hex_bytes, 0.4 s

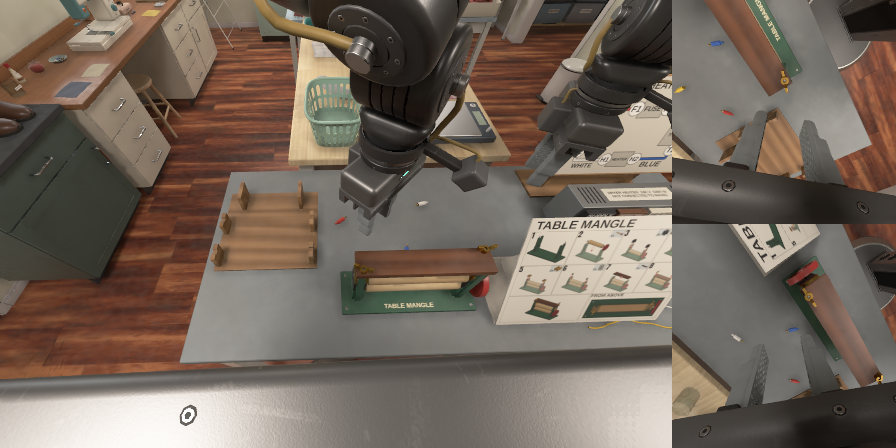R 338 311 318, 0 100 0, -34 0 -94, 34. L 57 311 221, 0 100 1, -68 0 -74, 34. Base. Camera 694, 0 83 56, 100 0 0

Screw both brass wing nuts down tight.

done
